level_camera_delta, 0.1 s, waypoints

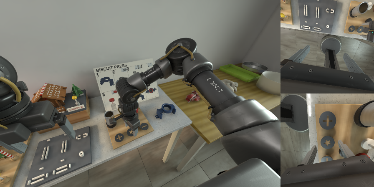R -53 539 326, 0 100 0, -65 0 76, 70. L -257 286 138, 0 100 0, 95 0 32, 110. Base. Camera 1440, 0 64 77, 100 0 0

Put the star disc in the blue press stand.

R500506502 L500500500 B500500500
